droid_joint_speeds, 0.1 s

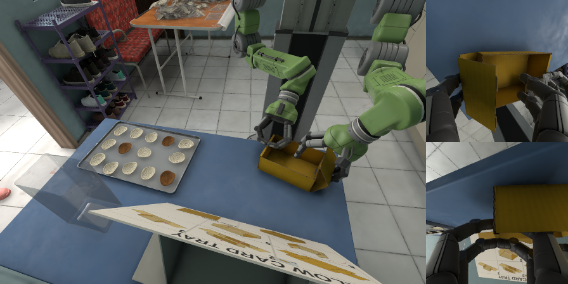R joints -41 -27 17 111 113 89 124, 438 -100 51, 71 -22 -66, 30 95 1, 2, tips 18 -9 129, 18 9 130, -18 5 129, -18 -6 129. L joints -10 -2 43 66 149 140 -145, 478 30 70, -12 -36 -92, -29 -88 38, 92, tips 19 47 147, 18 -61 147, -18 -64 147, -18 46 146. Torso joints 711. Base. Camera 901 -126 555, -65 -21 -73, -26 96 -5

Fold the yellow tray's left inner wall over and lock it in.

[0.00, 0.00, 0.00, 0.00, 0.00, 0.00, 0.00, 1.00, 0.000, 0.000, 0.000, 0.000, 0.000, 0.000, 0.000, 0.000, 0.000, 0.000, 0.000, 0.000, 0.18, 0.06, -0.08, -0.06, 0.33, 0.05, -0.12, 0.28, 0.000, 0.000, 0.000, 0.000, 0.000, 0.000, 0.000, 0.013, 0.000, 0.000, 0.000, 0.000, 0.000, 0.000, 0.000, 0.00]
